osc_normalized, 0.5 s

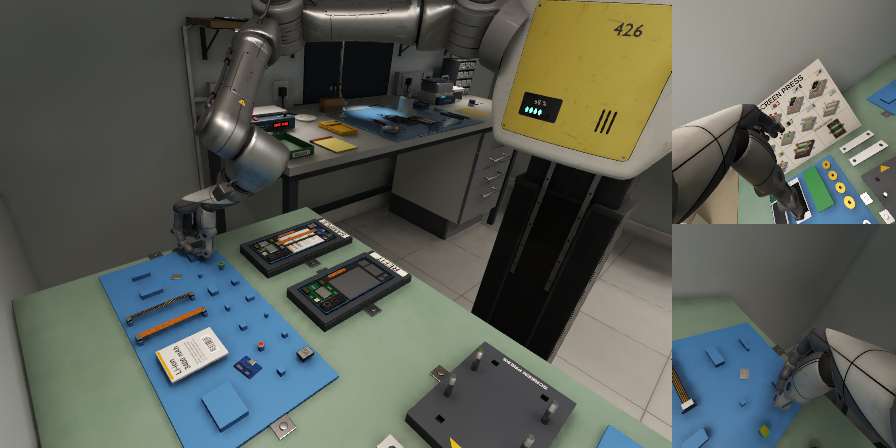R 649 -365 818, 19 6 -98, 42 -91 3, 0, tips 18 42 123, 20 60 124, 7 47 76, -11 44 68. L 589 306 1112, 0 0 -100, -100 0 0, 104, tips 9 10 133, 25 -112 135, 7 -113 135, -11 -113 131. Base. Camera 850 219 1229, -60 -63 -50, -75 65 7

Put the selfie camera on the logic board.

[-0.086, 0.190, 0.122, 0.001, 0.001, -0.156, 1.00, 0.000, 0.000, 0.000, 0.000, 0.000, 0.000, 0.000, 0.001, -0.027, 0.000, 0.007, -0.027, -0.001, -0.002, 0.001, 0.000, 0.000, 0.000, -1.00, 0.000, 0.000, 0.000, 0.000, 0.000, 0.000, 0.000, 0.000, 0.000, 0.000, 0.000, 0.000, 0.000, 0.000, 0.000]
